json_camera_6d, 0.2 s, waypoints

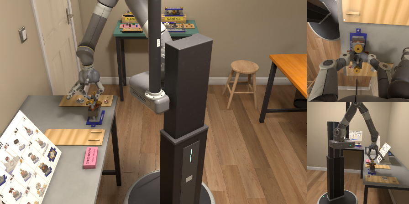R -343 -30 1688, 1 84 54, -100 0 1, 17, tips 0 -23 176, 30 124 157, 0 18 177, -30 124 157. Base. Camera 1863, -1 -84 -54
{"arm": {"position": [-0.343, -0.030, 1.688], "rotation": [-0.013, 0.538, -0.843, -1.000, -0.001, 0.015], "gripper": 0.017, "thumb": [0.000, -0.023, 0.176], "index": [0.030, 0.124, 0.157], "middle": [0.000, 0.018, 0.177], "ring": [-0.030, 0.124, 0.157]}, "base": [0.000, 0.000, 0.000]}

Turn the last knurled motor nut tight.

{"arm": {"position": [-0.343, -0.029, 1.686], "rotation": [0.043, 0.537, -0.842, -0.999, 0.028, -0.033], "gripper": 0.031, "thumb": [0.000, -0.028, 0.176], "index": [0.030, 0.125, 0.157], "middle": [0.000, 0.026, 0.178], "ring": [-0.030, 0.124, 0.157]}, "base": [0.000, 0.000, 0.001]}
